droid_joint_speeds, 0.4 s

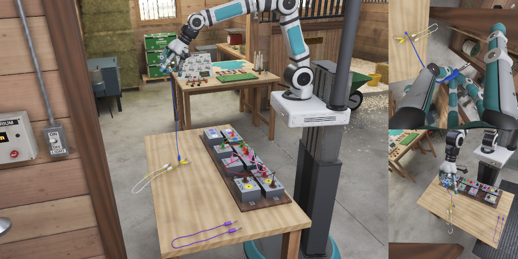R joints -5 10 94 0 40 34, 710 61 581, 60 6 -80, 71 -50 50, 10, tips 0 -14 145, 100 -32 140, 8 10 145, -8 10 145, -100 -32 140. Torso joints 882. Base. Camera 597 1411 891, 0 -91 -42, -100 3 -5

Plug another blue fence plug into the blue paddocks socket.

[0.00, 0.00, 0.00, 0.00, 0.00, 0.00, 0.88, 0.000, 0.000, 0.000, 0.000, 0.000, 0.000, 0.000, 0.000, 0.000, 0.000, 0.000, 0.000, 0.000, 0.000, 0.000, 0.000, 0.000, 0.000, 0.000]
